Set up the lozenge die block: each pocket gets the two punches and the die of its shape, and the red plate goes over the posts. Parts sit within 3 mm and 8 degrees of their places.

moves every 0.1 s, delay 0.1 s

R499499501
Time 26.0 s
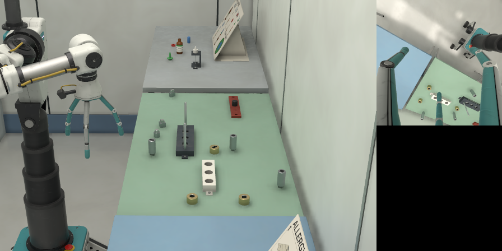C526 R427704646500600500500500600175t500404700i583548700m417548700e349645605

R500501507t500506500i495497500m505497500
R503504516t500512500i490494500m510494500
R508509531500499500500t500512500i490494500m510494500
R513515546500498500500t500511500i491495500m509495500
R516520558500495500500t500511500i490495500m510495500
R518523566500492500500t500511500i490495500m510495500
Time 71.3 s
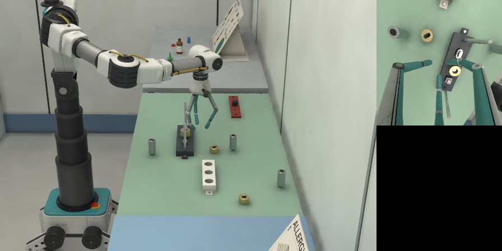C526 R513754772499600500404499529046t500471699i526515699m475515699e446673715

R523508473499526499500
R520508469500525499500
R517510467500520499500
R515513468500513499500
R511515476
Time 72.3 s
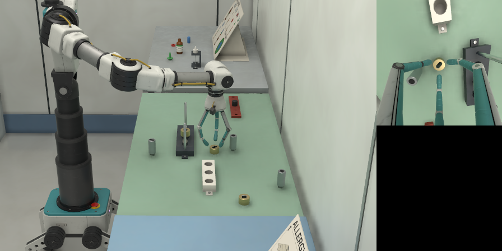C526 R526763754500600500424500565046t500470700i526515699m475515699e447676717

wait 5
R499498501
hold
hold
R500502502
R500506502
R500511502501499500500
R499514501t500503500i498499500m502499500
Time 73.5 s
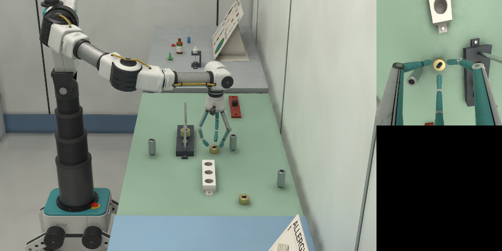C526 R526764754500600500424500565046t500470700i526515699m475515699e447677717

R499512501t500505500i496498500m504498500
R498510501500500499500t500505500
Rt500505500i496498500m504498500
Rt500505500i496498500m504498500
Rt500501499i496498500m503498500
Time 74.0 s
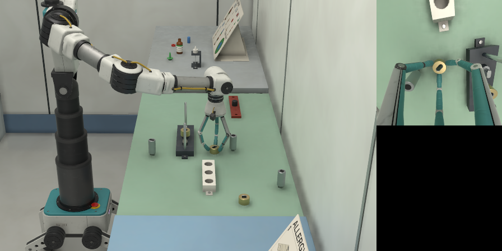C526 R526769755500600500423500564036t500476700i522513699m479512699e447679717

R499499501t500502499i499499500m501499500
Rt500509497i491494497m508495497
Rt500515496i484490494m516490494
R499494501t500518494i479487492m521488492
R499484502t500517495
R496470504500498500500
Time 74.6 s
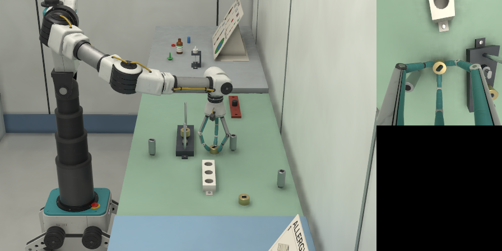C526 R526769754500600500423500564032t500478699i520512699m481512699e446679717

R490455508500493500500
R482448513500487500500
R476449518500480500500
R470455522500476500500
R467461525500474501500
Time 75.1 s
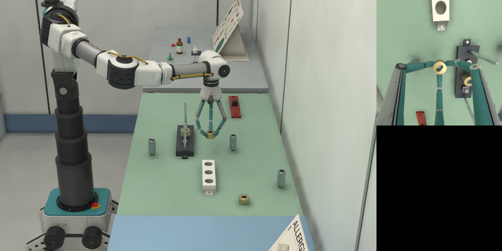C526 R520751759501600500413501549032t500479699i520512699m481512699e444672712

R463464523499474501500
R460465520499474501500
R458470511500474501500
R458477498500474501500e477487478
R463494489500475501500e474493477
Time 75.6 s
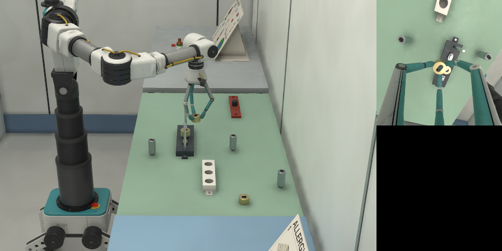C526 R505738766501600500401501515032t500479699i520512699m481512699e438667706

R472517486500475501500
R482535490500479501500
R491543495500486501500
R495540498
R497531500500497500500
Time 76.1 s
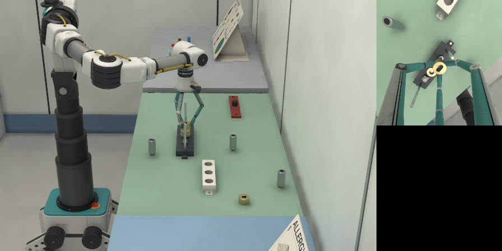C526 R498750761499600500401499489032t500479699i520512699m481512699e433669702

R498519501
R498509501
hold
hold
R499499501
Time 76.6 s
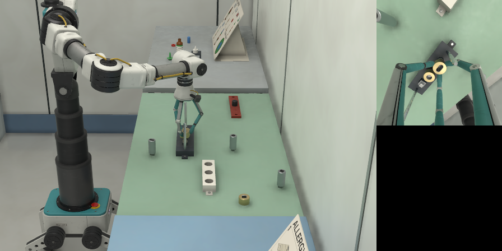C526 R497755761500600500401500488032t500479699i520512699m481512699e432671702

Rt500515496i479488492m520487493
hold
hold
hold
R499500501
R500502501499501501500
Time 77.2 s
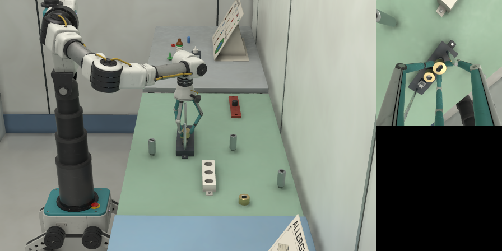C526 R497755761500600500401500488032t500478699i520512699m481511699e432672702

R500504501
R500504502
R499505501
R499504501
R499505501
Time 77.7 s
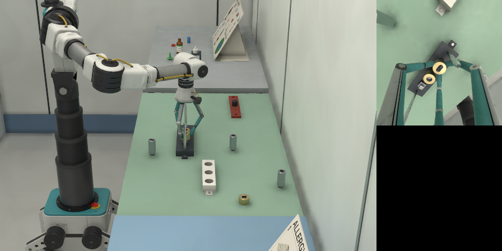C526 R498758761499600499401499489032t500478699i520512699m481511699e433672703

R499505501
R499505501
R499504501
R499502501
Ri480487492m521489492
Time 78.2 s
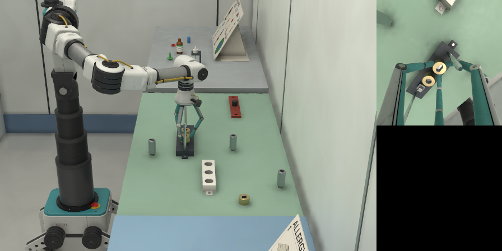C526 R498760761499600499401499489032t500478699i520512699m480511699e433673703

R499499501
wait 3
Rt500511498i484490495m515491495
R499497501t500504499i495497498m505497498
R499489501t500499500i501500500m499500500
R499479501t500500499i499500500m501500500
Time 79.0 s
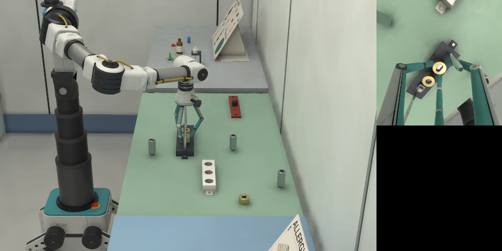C526 R498760761499600499401499489034t500477699i521512699m480512699e433673703

R500461502i500500499m500501500
R501447503t500501500i499500500m501500500
R504437505t500498501i501500500m499500500
R510435508m498500501
R524451516e522481516
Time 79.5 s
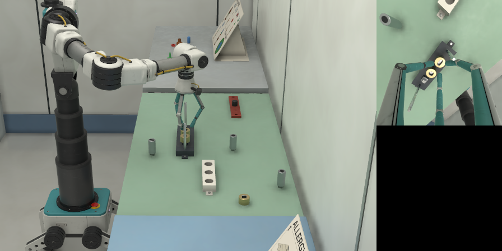C526 R499743762499600499401499489035t500476699i521512699m480512699e434667703

R539473521500500500500t500499500e531490526
R553497517e536497533
R561514507t500499500e534506535
R564522494500500499500
R564525486
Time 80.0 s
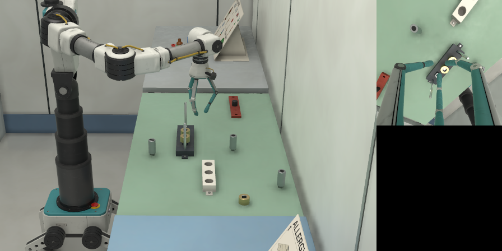C526 R514736767498600500401498489037t500475699i521512699m478513700e445665712

R560525482
R555525481500499498500
R547524483
R537522486
R525519491
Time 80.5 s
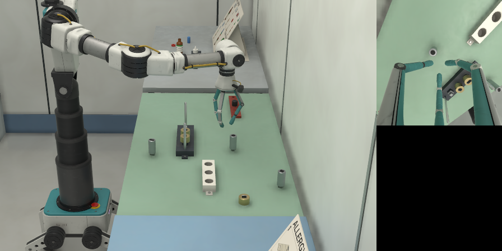C526 R539747760498600501401498488037t500475699i521512699m478513700e457669729

R514516495
R506510498
hold
hold
hold
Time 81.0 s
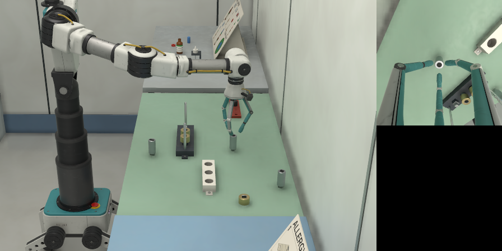C526 R545752758500600500401500488037t500475699i521512699m478513700e459671733

hold
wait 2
R498505501
R498511501500501500500
R498518501
R499520501t500502500i499499500m503498499
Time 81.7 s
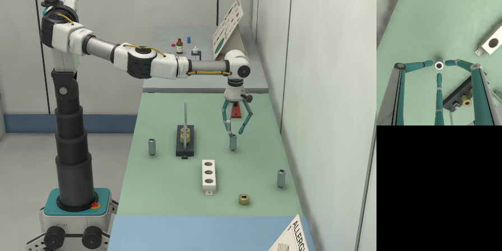C526 R545755758500600500401500488037t500475699i521512699m478513700e459672733

R499518501t500504500i497498500m505497499
R498514502m505497500
R499508502500500499500t500504500i497498500
Rt500504500i497498500m503498500
Rt500504500i497498500m504497500
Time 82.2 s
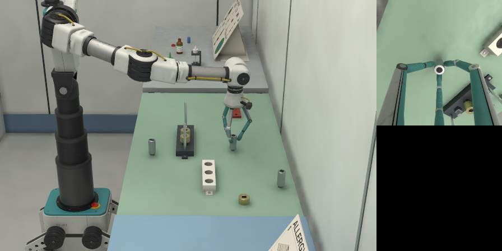C526 R545761758500600500401500489027t500480699i518510699m483510700e459675734

Rt500504500i501501500m500499500
Rt500503499i496498499m505497498
Rt500509497i488493496m513493495
Rt500514494i479488492m521488491
R498497501t500515495i479488492m521488492
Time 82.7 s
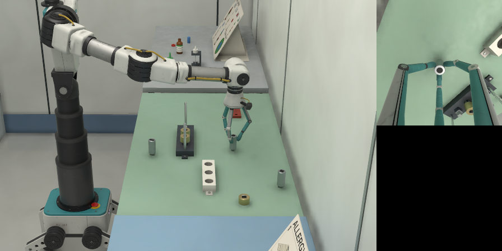C526 R545761758500600500401500489023t500483699i517510699m485509699e459675734

R497489501
R493480503
R480469508500499500500m521489492
R464464513500497500500
R448466518500496500500
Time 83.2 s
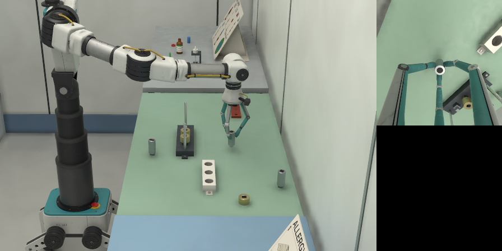C526 R542756759500600500401500488022t500483698i517509699m485509699e458673731

R438471521500494500500
R433476524500493501500
R431478525500493501500
R433480525500493501500
R437482523500494501500
